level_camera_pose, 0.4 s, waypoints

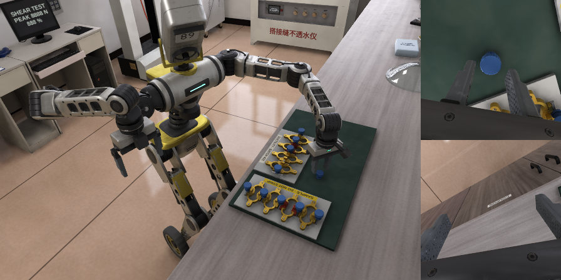R -244 584 642, 0 100 0, 75 0 67, 110. L 339 821 808, -1 100 0, -95 0 -31, 40. Base. Camera 881, -5 63 78, 100 8 0
R439646410500600500575500567110 L585705452499600500405500469040 B500500500

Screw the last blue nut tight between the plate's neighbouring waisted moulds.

R439646411 L585706451500600500407500462040
